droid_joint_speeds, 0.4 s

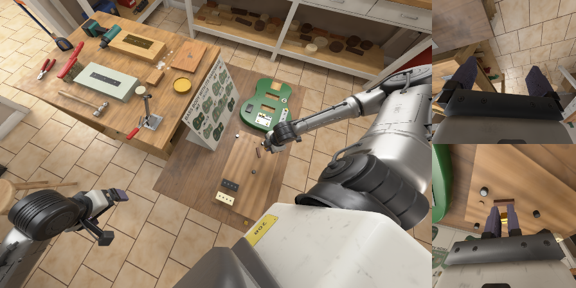R joints 2 86 -59 132 42 -55 -3, 201 -397 112, 0 0 -100, -89 45 0, 15. L joints 62 56 -67 128 78 -99 68, 400 240 315, 0 0 -100, 0 100 0, 94. Torso joints 414. Base. Camera 201 -36 807, 26 -23 -94, -66 -75 0

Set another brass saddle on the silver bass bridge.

[0.15, 0.06, 0.17, -0.60, 0.74, 0.22, -0.01, 1.00, 0.00, 0.00, 0.00, 0.00, 0.00, 0.00, 0.00, 0.00, 0.000, 0.000, 0.000, 0.000]
